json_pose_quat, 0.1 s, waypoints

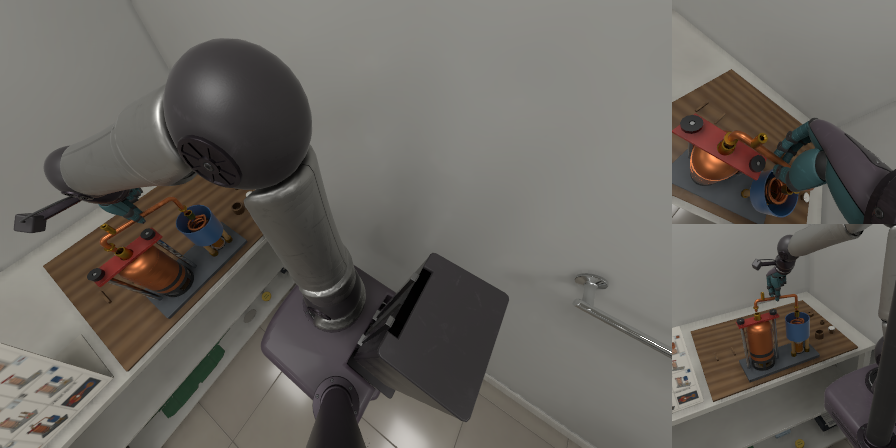R 539 134 1082, 0 0 -100, 100 0 0, 6, tips 15 35 124, 24 56 126, 6 57 125, -10 43 56, -22 42 51. Base. Camera -19 99 1548, 30 -42 -86, -81 -58 0
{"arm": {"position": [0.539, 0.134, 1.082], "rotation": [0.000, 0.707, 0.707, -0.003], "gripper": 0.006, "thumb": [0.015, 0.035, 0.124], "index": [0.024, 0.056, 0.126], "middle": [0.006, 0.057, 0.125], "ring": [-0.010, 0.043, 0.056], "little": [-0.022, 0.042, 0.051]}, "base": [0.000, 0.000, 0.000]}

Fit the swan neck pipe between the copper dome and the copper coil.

{"arm": {"position": [0.540, 0.134, 1.074], "rotation": [0.002, 0.707, 0.707, 0.000], "gripper": 0.000, "thumb": [0.017, 0.057, 0.116], "index": [0.022, 0.044, 0.121], "middle": [0.005, 0.047, 0.120], "ring": [-0.010, 0.043, 0.055], "little": [-0.021, 0.040, 0.053]}, "base": [0.001, 0.000, 0.000]}
